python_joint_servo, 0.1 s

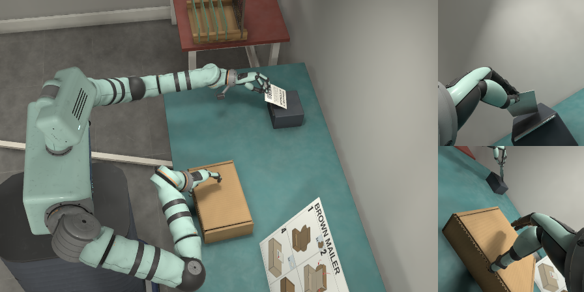R joints 68 36 -72 126 52 -105 112, 428 8 118, 21 6 -98, 92 34 21, 81, tips 13 -10 103, 18 89 104, 3 90 106. L joints 38 40 -7 65 126 -21 -61, 705 347 155, 73 -38 -56, -61 1 -80, 0, tips 12 -32 103, 17 -39 104, 3 -45 104. Torso joints 243. Base. Camera 292 -852 1563, 12 57 -81, 99 -17 3
right.servo_j([1.184, 0.622, -1.251, 2.200, 0.914, -1.840, 1.962])
right.gripper.move(0.081)
right.move_thumb(0.013, -0.010, 0.103)
right.move_index(0.018, 0.089, 0.104)
right.move_middle(0.003, 0.090, 0.106)
left.servo_j([0.655, 0.690, -0.116, 1.129, 2.194, -0.371, -1.070])
left.gripper.move(0.000)
left.move_thumb(0.012, -0.032, 0.103)
left.move_index(0.017, -0.039, 0.104)
left.move_middle(0.003, -0.045, 0.104)
torso.move(0.243)
base.move(0.000, 0.000, 0.000)

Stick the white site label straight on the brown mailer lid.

right.servo_j([1.185, 0.622, -1.250, 2.201, 0.916, -1.842, 1.962])
right.gripper.move(0.080)
right.move_index(0.018, 0.089, 0.105)
right.move_middle(0.003, 0.090, 0.105)
left.servo_j([0.664, 0.790, -0.207, 1.212, 2.162, -0.289, -0.946])
left.move_thumb(0.014, -0.042, 0.100)
left.move_index(0.017, -0.035, 0.102)
left.move_middle(0.003, -0.044, 0.104)
